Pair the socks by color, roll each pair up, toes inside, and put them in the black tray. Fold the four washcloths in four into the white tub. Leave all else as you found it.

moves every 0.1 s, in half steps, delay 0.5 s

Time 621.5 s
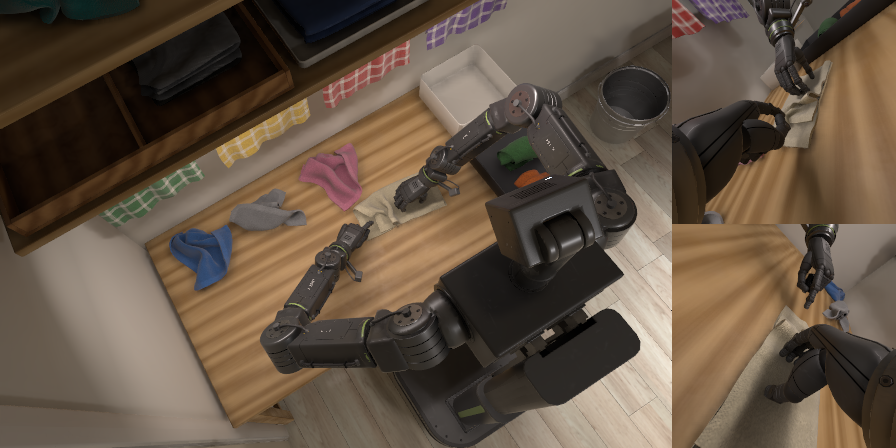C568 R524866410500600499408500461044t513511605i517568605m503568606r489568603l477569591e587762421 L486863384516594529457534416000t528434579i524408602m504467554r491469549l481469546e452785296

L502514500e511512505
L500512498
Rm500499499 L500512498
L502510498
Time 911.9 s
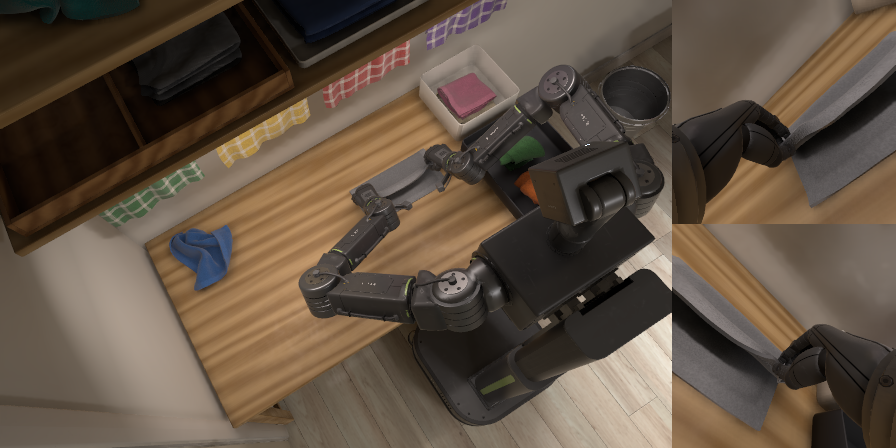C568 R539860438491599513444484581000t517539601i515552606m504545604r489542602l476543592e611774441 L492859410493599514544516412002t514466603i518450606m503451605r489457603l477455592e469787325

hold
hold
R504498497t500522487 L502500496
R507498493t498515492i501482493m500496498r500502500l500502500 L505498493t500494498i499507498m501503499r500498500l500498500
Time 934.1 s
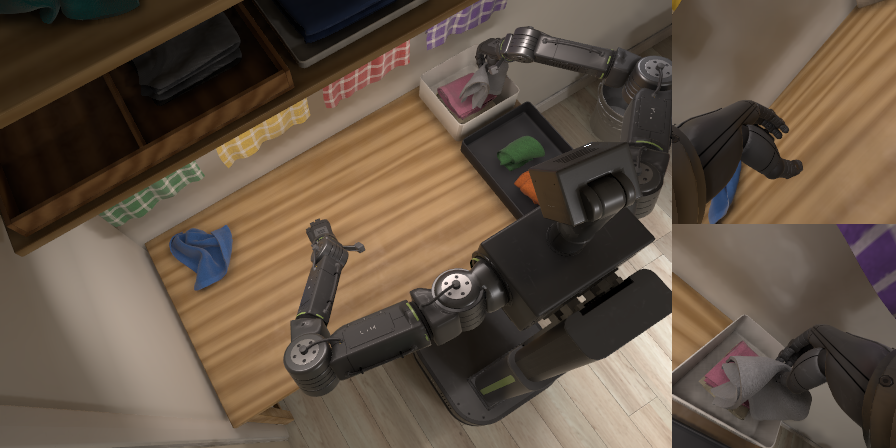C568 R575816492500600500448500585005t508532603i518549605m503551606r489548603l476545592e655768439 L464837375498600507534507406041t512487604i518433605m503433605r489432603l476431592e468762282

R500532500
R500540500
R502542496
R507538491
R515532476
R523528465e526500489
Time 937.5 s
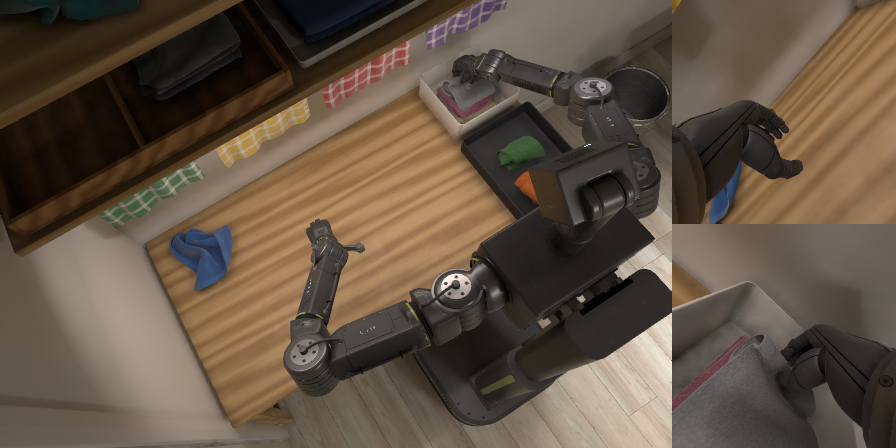C568 R564854511497600505447494585005t508532603i518549605m503551606r489548603l476545592e628786439 L464837375498600507534507406041t512487604i518433605m503433605r489432603l476431592e468762282

R500500502496502498500
R499500508491502495500
R497498510487500492500
R495498507487500492500
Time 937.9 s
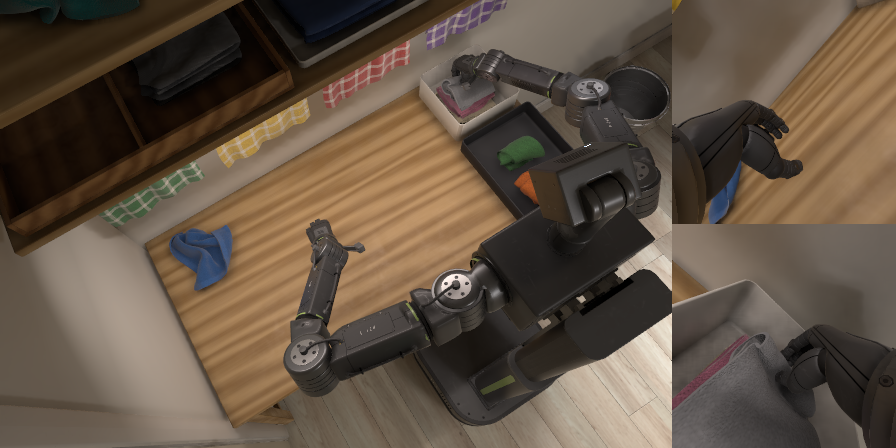C568 R564855511497600505447494585005t508532603i518549605m503551606r489548603l476545592e627786439 L464837375498600507534507406041t512487604i518433605m503433605r489432603l476431592e468762282

R495498505491500495500t507523490i499487494m500491496r501495497l500502500
R498500502t505508498i499495498m500496498r500500498l500505500
R500502500498500498500t504495501i499504500m500503499r500506499l500509500
R500502500498500498500t505496501i499502500m500500499r500503499l500506500
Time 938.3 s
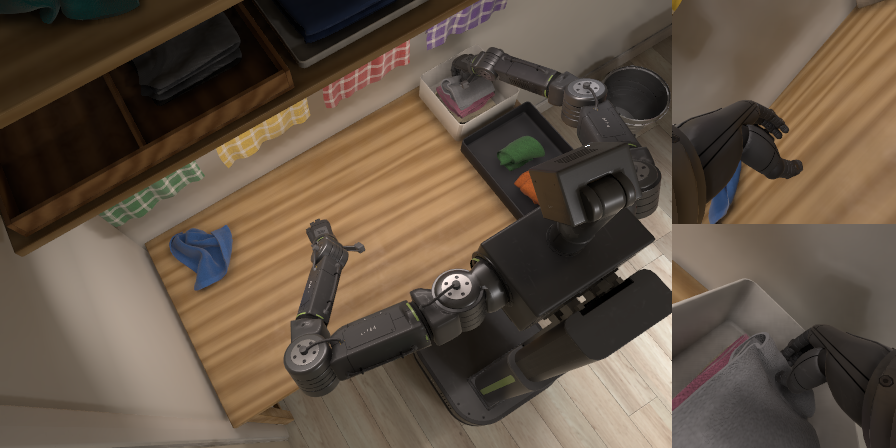C568 R563855512498600503448496585005t508532603i518549605m503551606r489548603l476545592e625786439 L464837375498600507534507406041t512487604i518433605m503433605r489432603l476431592e468762282

Rt505491501i499507500m500505499r500508499l500507500
R500502500498500500500t504495501i500503500m500502500r500503500l501504500
R500502500498500500500t503490500i500508500m500507500r500507500l501507500
Rt502494500i500502500m500502500r500501500l500503500
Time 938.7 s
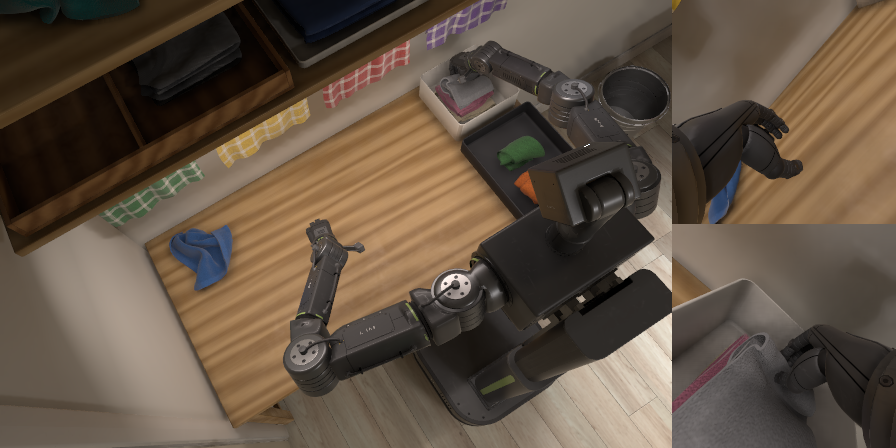C568 R562855513502600497447504585006t508531603i519549605m503551606r490548603l476547592e617785438 L464837375498600507534507406041t512487604i518433605m503433605r489432603l476431592e468762282

R502500500498500498500t502489499i500506500m500506500r500506500l500507500
Rt501490500r500505500l500506500
R502500498t500491500m500505500
hold
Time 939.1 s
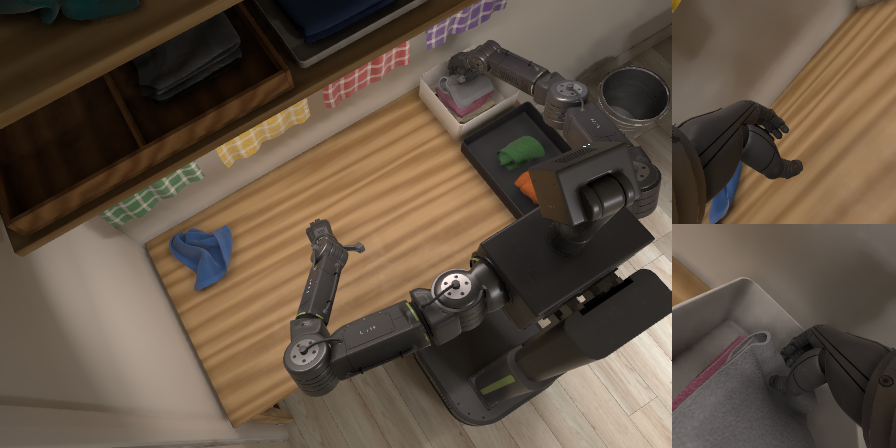C568 R562856513503600495447506585019t513524605i517556606m503556605r489556602l477556592e614785438 L464837375498600507534507406041t512487604i518433605m503433605r489432603l476431592e468762282

Rt499497500m500503500
R502496498
R502486498502500502500t499500500
R502474496504500502500t498501500
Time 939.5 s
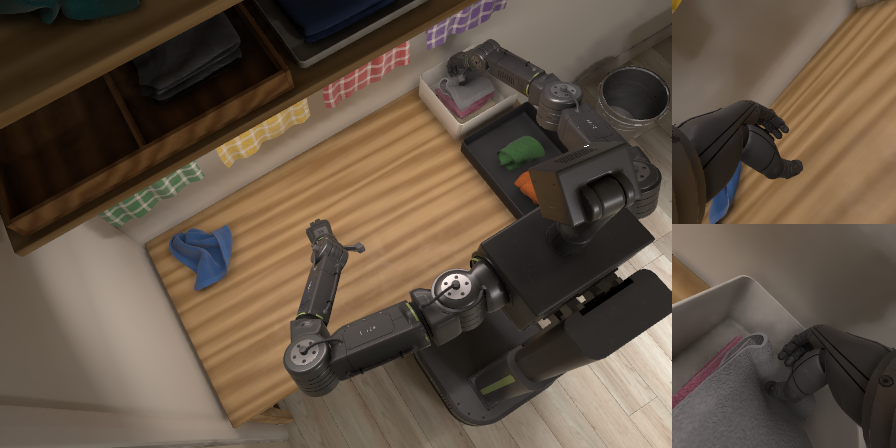C568 R562856514504600494447507585035t515514604i518562606m503561605r489562602l477564592e610785437 L464837375498600507534507406041t512487604i518433605m503433605r489432603l476431592e468762282

R505460491506500503500e564478520
R508448487507500505500t499502501
R511444479507500505500t500503501m500499500
R511442475507500505500t500503500
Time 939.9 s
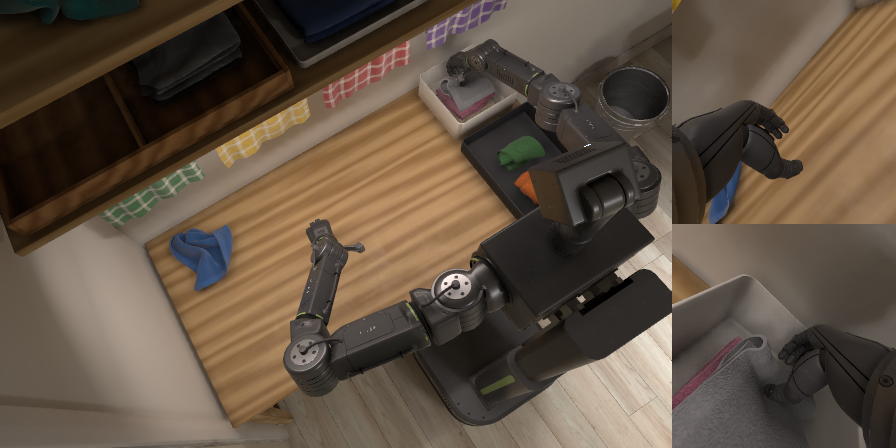C568 R562856514504600494447507585039t514512604i518563606m503563605r489563602l477565592e609785437 L464837375498600507534507406041t512487604i518433605m503433605r489432603l476431592e468762282

R514444469507500505500
R514446467507500507500
R514452467505500505500
R512458467505500505500
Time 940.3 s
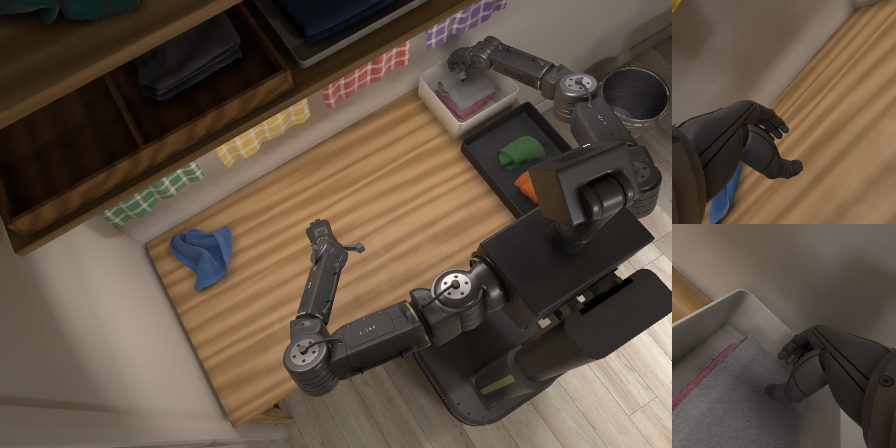C568 R562849513502600498447503585038t512513605i518563606m503564605r489563602l477565592e619782440 L464837375498600507534507406041t512487604i518433605m503433605r489432603l476431592e468762282

R509466473
R507474477504500502500
R501482476
R496486471
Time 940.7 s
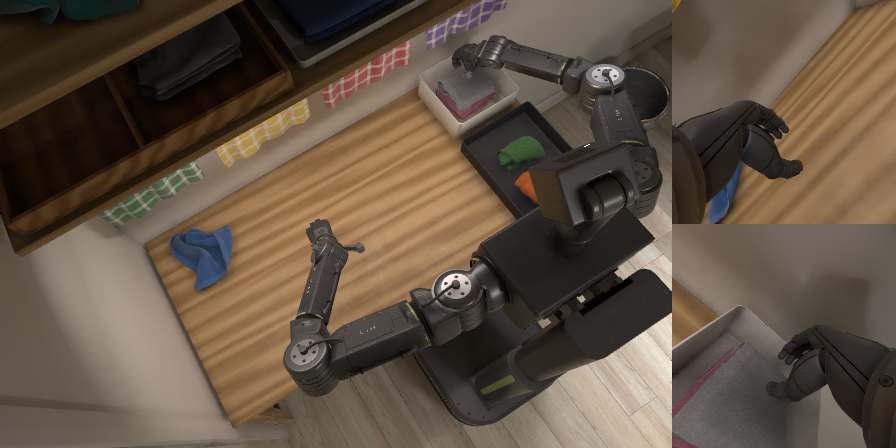C568 R564839508499600503448497585035t513516604i518563606m503563605r489563602l477565592e633777442 L464837375498600507534507406041t512487604i518433605m503433605r489432603l476431592e468762282

R487488462
R482486451e506492501
R478484447
R477482445
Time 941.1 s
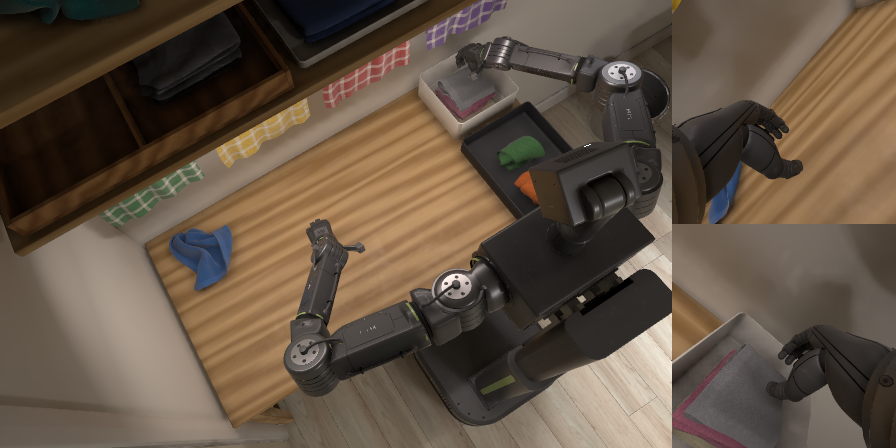C568 R565834505497600506448494585035t513516604i518563606m503563605r489563602l477565592e641775442 L464837375498600507534507406041t512487604i518433605m503433605r489432603l476431592e468762282

R478482447
R480484451
R485488462
R488490470
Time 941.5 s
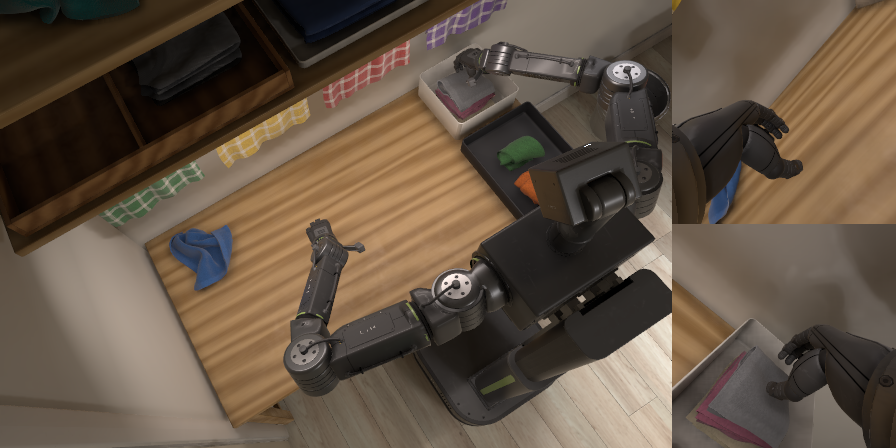C568 R563832497497600506448493585035t513516604i518563606m503563605r489563602l477565592e643774441 L464837375498600507534507406041t512487604i518433605m503433605r489432603l476431592e468762282

hold
hold
hold
hold
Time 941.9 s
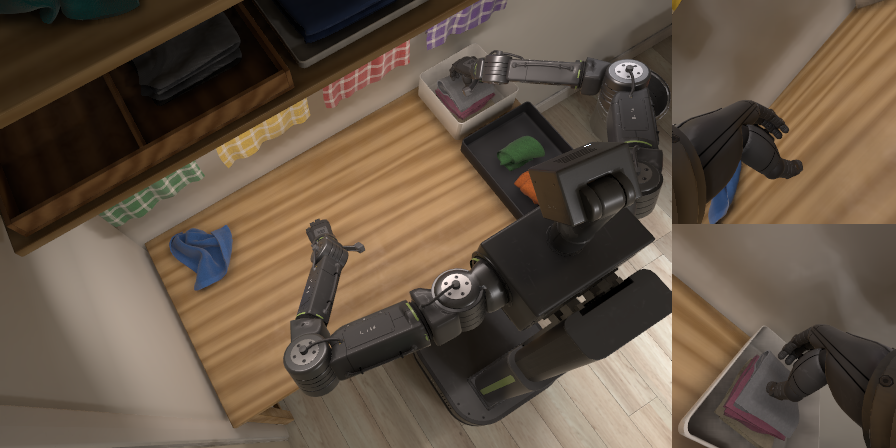C568 R559829489497600506448493585035t513516604i518563606m503563605r489563602l477565592e644773441 L464837375498600507534507406041t512487604i518433605m503433605r489432603l476431592e468762282

R498500484t500496500i500504500m500504500r500504500l500504500
R492502469500502502500
R486504450500504500500t500497500
R481506439500506500500
R478506431500506500500
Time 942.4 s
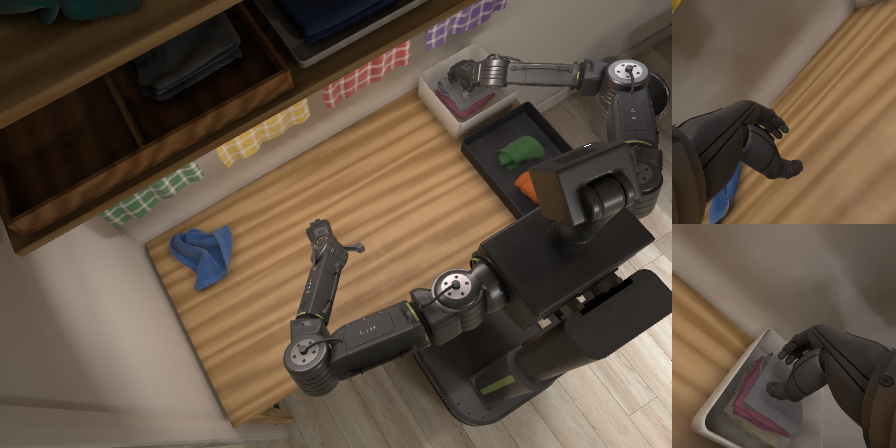C568 R558828486497600506448493585035t513516604i518563606m503563605r489563602l477565592e644773441 L464837375498600507534507406041t512487604i518433605m503433605r489432603l476431592e468762282

R479508429500506500500e482508502
R480506431500506500500
R482504437
R486504450500504500500
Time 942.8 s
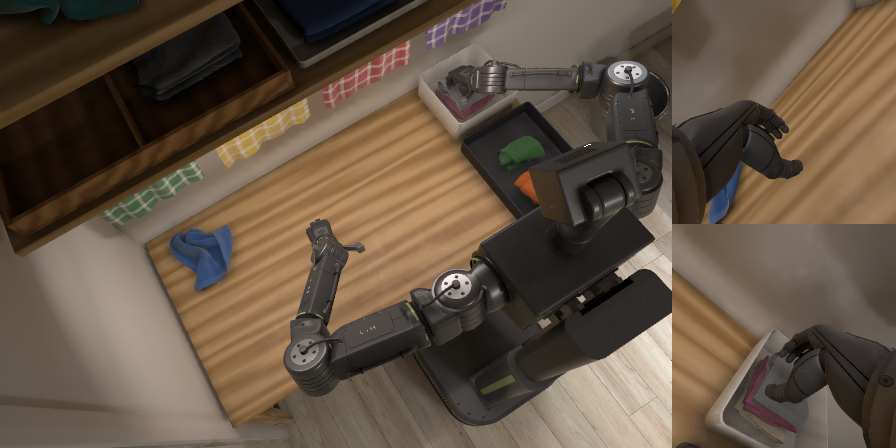C568 R556828480497600506449493586042t512512604i518566606m503567605r489567602l477568592e643774441 L464837375498600507534507406041t512487604i518433605m503433605r489432603l476431592e468762282

R491504463
R495502477
hold
hold
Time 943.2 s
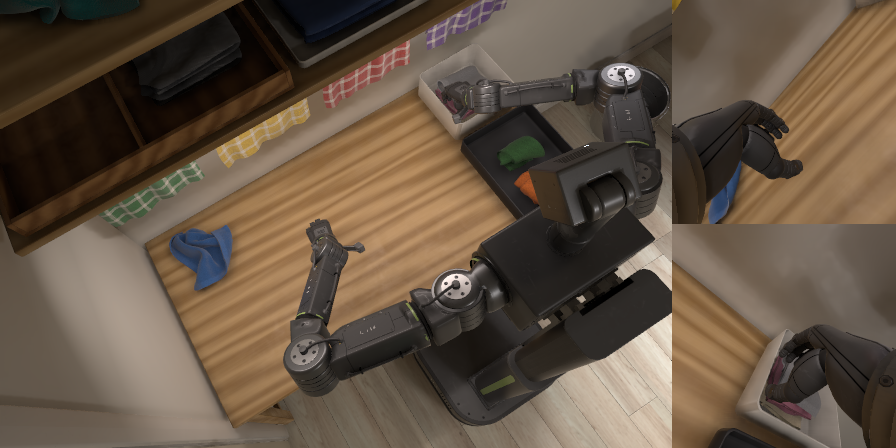C568 R552830468497600507452493588042t512512604i518567606m503567605r489567602l477568592e641776441 L464837375498600507534507406041t512487604i518433605m503433605r489432603l476431592e468762282

hold
R502502512502506502500
R505506527508512503500
R506512547514518504500
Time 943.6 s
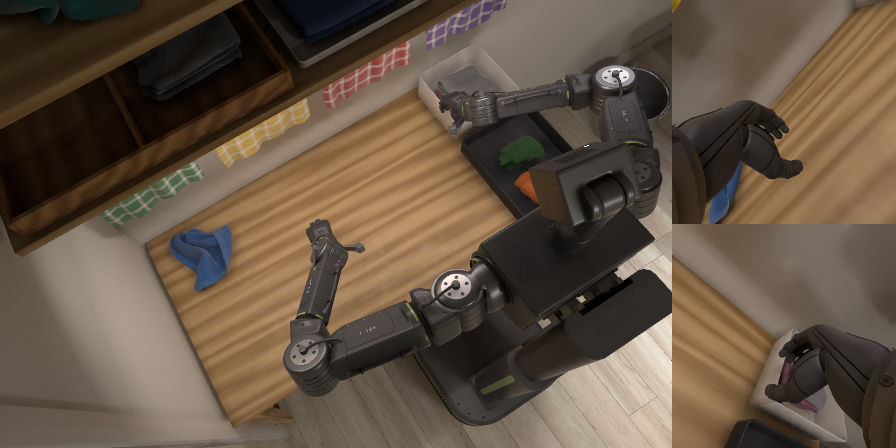C568 R550830462497600507453493588042t512512604i518567606m503567605r489567602l477568592e639778441 L464837375498600507534507406041t512487604i518433605m503433605r489432603l476431592e468762282

R507516559518522504500
R506518567520526504500
R505518571519528506500
R507520571521528507500
R507520569521528507500e466516498
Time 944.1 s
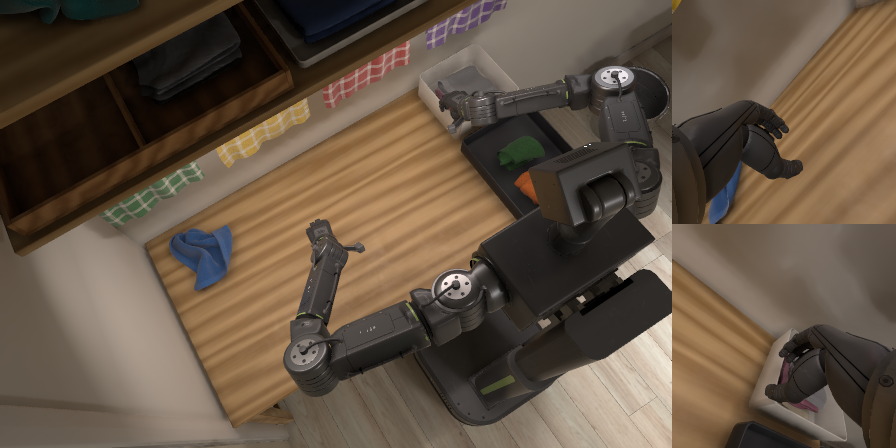C568 R550831464496600508456491589042t512512604i518567606m503567605r489567602l477568592e638778441 L464837375498600507534507406041t512487604i518433605m503433605r489432603l476431592e468762282

R506518565520526504500
R507516559518524504500
R504512549516518504500
R505508537512514503500
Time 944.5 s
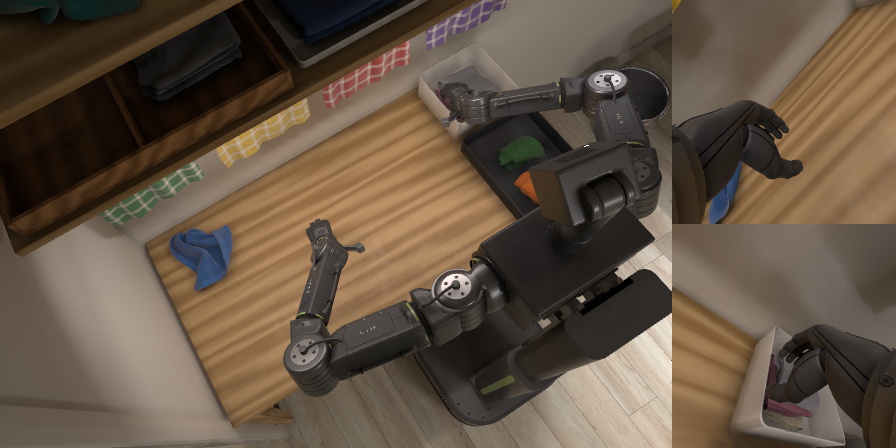C568 R551834476496598519470481593042t512512604i518567606m503567605r489567602l477568592e635781440 L464837375498600507534507406041t512487604i518433605m503433605r489432603l476431592e468762282

R503504521508508501500
hold
hold
hold
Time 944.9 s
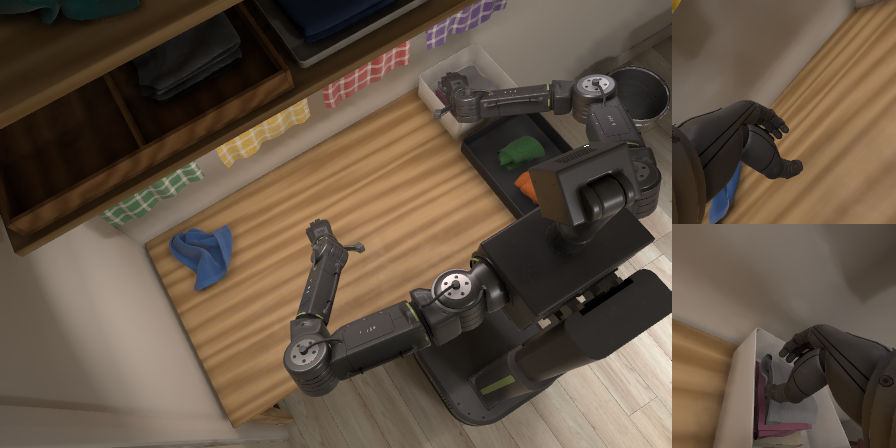C568 R551837488496595530486470594042t512512604i518567606m503567605r489567602l477568592e630784440 L464837375498600507534507406041t512487604i518433605m503433605r489432603l476431592e468762282

R509496509498494500500t500499500i500501500m500501500r500501500l500501500
R516494518496488500500
R526492533494480499500
R533494540494472499500
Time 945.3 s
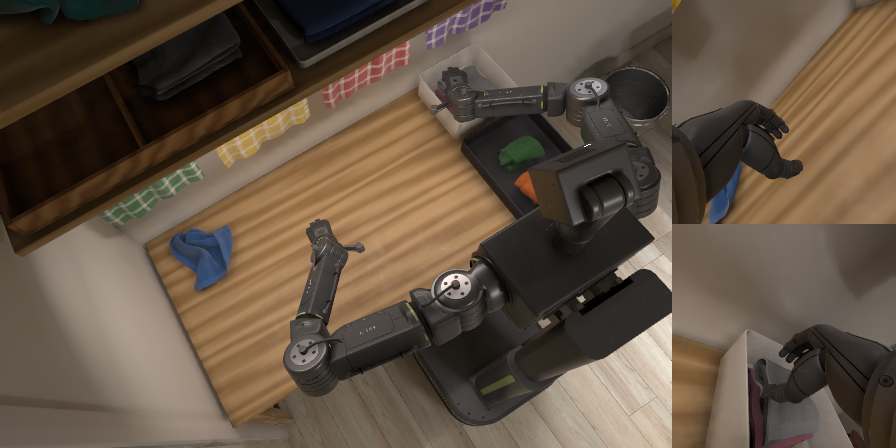C568 R552839493497593535492465593042t512512604i518567606m503567605r489567602l477568592e627786439 L464837375498600507534507406041t512487604i518433605m503433605r489432603l476431592e468762282

R535500547492468499500
R536504549492468499500
R534510549492468499500e524478505
R532512548492468499500
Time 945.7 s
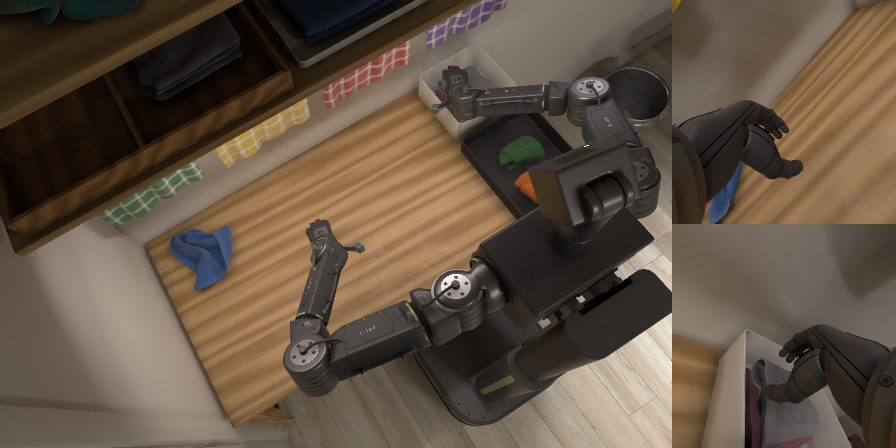C568 R552839494497594535490465593043t512512604i518567606m503567605r489567602l477569592e628785439 L464837375498600507534507406041t512487604i518433605m503433605r489432603l476431592e468762282

R529514544492470499500
R525514539494472499500
R520514531496478500500
R515510524498484500500
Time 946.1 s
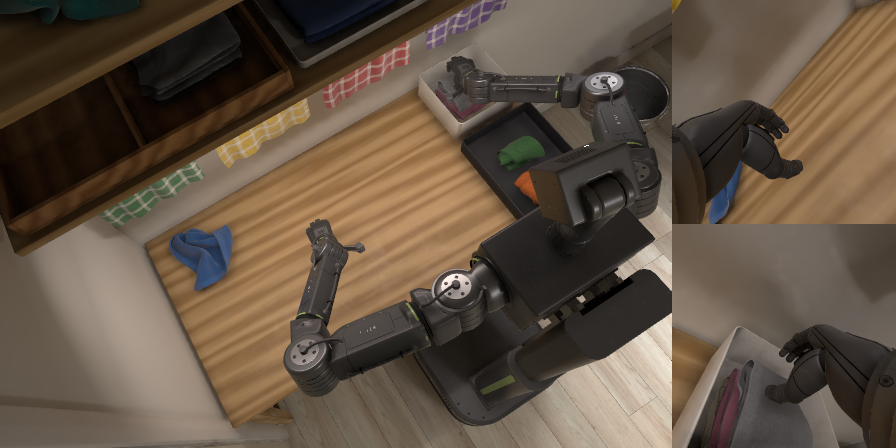C568 R557839502492595529472470591044t512511604i518567606m503568605r489568602l477569592e635782440 L464837375498600507534507406041t512487604i518433605m503433605r489432603l476431592e468762282

R510506513
R505502505500496500500
hold
hold
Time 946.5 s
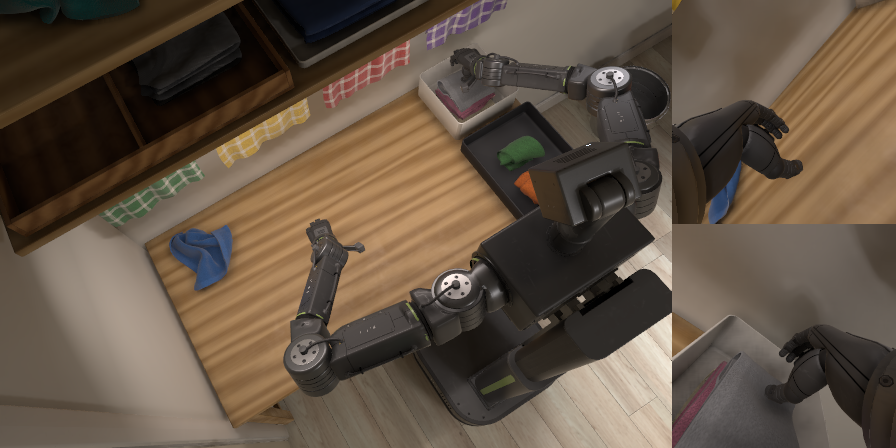C568 R562841510489597523456475586044t512511604i518567606m503568605r489568602l477569592e637779441 L464837375498600507534507406041t512487604i518433605m503433605r489432603l476431592e468762282

hold
hold
hold
hold
